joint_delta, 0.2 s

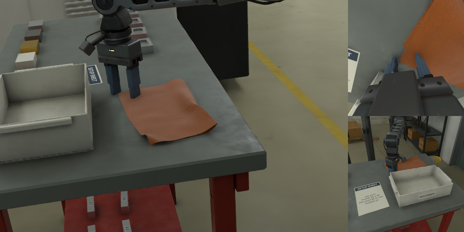R joints 54 83 87 18 -85 -86 106, 656 -669 874, -1 2 -100, -3 100 2, 49. Torso joints 301. Camera 1514 144 1345, -71 -56 -42, -58 81 -8

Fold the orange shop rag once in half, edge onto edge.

R453495503592505502454460
